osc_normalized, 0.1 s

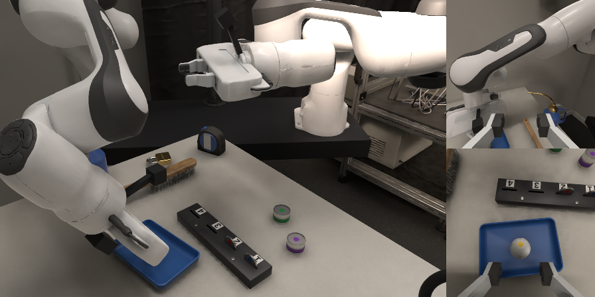R 719 -169 72, -34 41 -85, 77 64 0, 47. L 558 -78 301, 21 -98 0, -98 -21 1, 41. Camera 1228 -63 542, -86 6 -51, 7 100 0

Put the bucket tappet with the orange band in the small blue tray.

[0.017, -0.019, 0.098, 0.000, 0.000, 0.000, -0.18, 0.000, 0.000, 0.000, 0.000, 0.000, 0.000, -0.02]
